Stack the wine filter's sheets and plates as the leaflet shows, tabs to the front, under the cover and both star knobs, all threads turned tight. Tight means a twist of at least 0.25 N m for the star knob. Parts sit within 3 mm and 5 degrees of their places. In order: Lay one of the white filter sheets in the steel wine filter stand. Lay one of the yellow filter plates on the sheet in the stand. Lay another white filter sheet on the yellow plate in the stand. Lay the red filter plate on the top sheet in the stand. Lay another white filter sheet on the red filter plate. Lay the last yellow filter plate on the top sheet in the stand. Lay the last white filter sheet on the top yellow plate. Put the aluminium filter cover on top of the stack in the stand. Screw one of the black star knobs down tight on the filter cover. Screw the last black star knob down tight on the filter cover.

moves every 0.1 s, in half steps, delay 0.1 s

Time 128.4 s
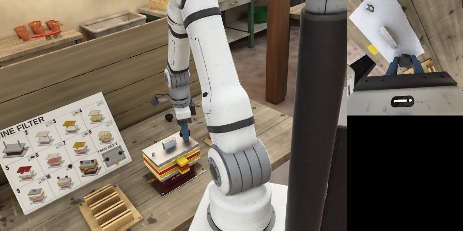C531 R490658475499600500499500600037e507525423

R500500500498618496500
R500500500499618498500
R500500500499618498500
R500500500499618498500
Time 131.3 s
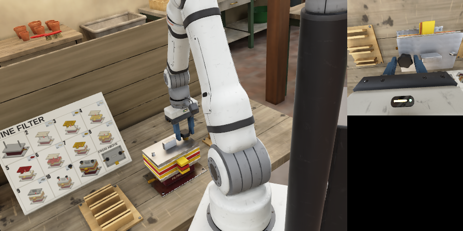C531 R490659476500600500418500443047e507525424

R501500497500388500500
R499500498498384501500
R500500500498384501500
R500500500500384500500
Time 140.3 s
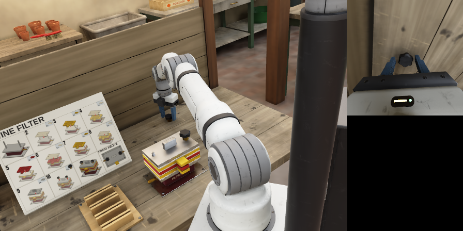C531 R470689559499600501582501443054e494597475

hold
R500498500500500500475
hold
hold
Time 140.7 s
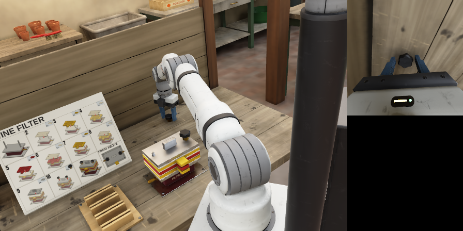C531 R470690559499600501582501443053e494597476

hold
hold
hold
R500496500
R499482498
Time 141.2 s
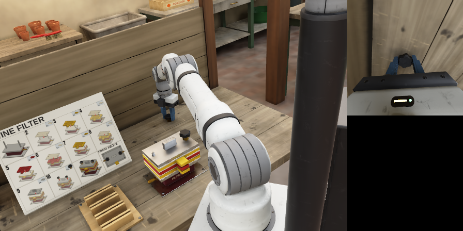C531 R470690559499600501582501443037e494597476

R498464492499496498500
R495454466495486498500
R492452438492476498500
R490452417490468498500
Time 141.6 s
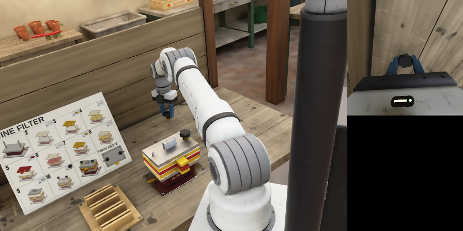C531 R469683555500600499585499448037e494591474

R490452410493464499500
R491452407493462499500
R489452408493460499500
R487452407494460501500
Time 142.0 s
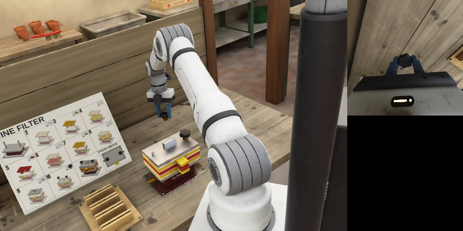C531 R467674537502600495596497471037e492570466

R488452409496462502500
R490452410496462502500
R490454413499460503500
R488456414499460503500
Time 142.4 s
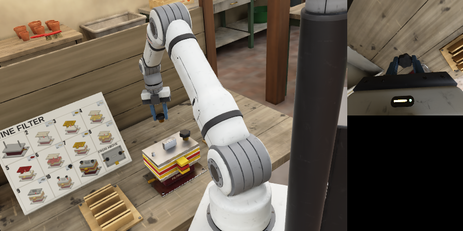C531 R465664519503600493600497498037e492553455

R488458414499462503500
R489460415501462502500
R490464417502462504500
R489468420502462504500
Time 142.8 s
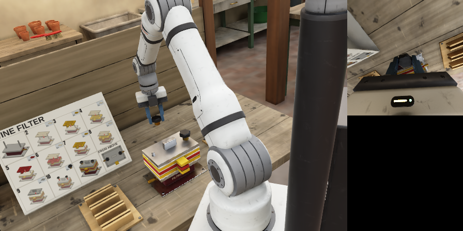C531 R463656502503600495597499525037e492540442

R490472422502462504500
R490476422501462502500
R490478422501462502500
R489482424502462504500
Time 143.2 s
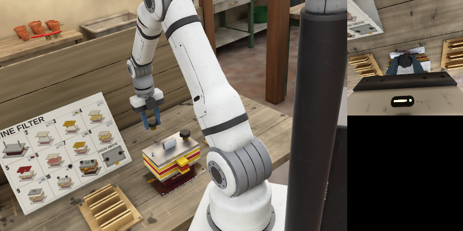C531 R460651486502600498587500550037e494531429

R490486426502462504500
R490492426501460502500
R491496428501462502500
R492500434501464502500
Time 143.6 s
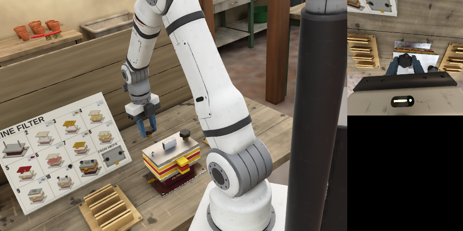C531 R458649470500600499570500572037e495525418

R494502442500468500500
R495504457500476500500
R497504472500486500500
R498500488
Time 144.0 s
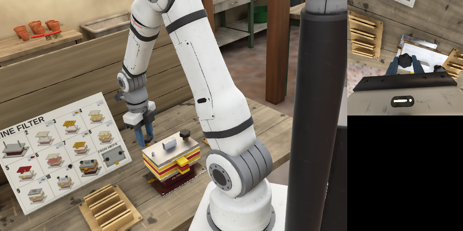C531 R457649460500600500554500584037e496522411

hold
hold
hold
R510510497
R520520491
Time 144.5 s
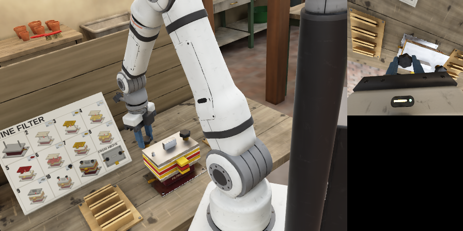C531 R457649459500600500553500585037e496522411

R524526490
R518526491
R511526494
R504522498
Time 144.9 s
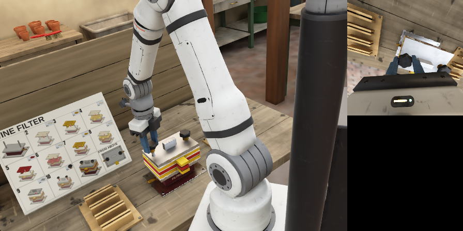C531 R461655457500600500553500585037e496522412

R502522499
R502524499
R502526499499498498500
hold
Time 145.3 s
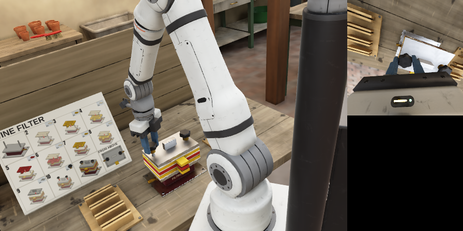C531 R461655457499600500553500585037e496523413

hold
R502518499
R502510499
R502502499
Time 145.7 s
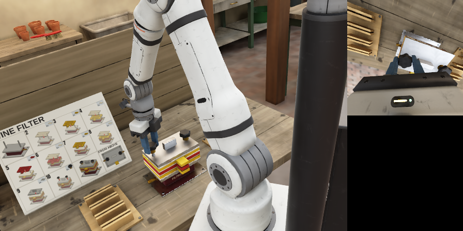C531 R461655457500600500553500585037e496523413

R500496500
R498500501
R496506502
R498512501
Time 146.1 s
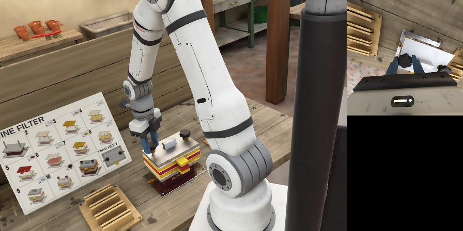C531 R461655457500600500552500585037e496523412

R498518501
R498520501
R498524501
hold
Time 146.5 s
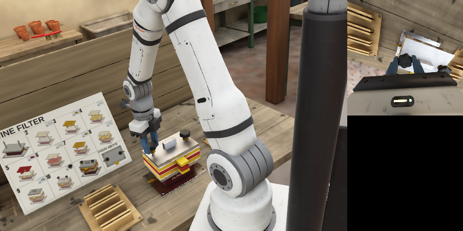C531 R461655457500600500552500585037e495523413

hold
hold
R502514499
R502506499
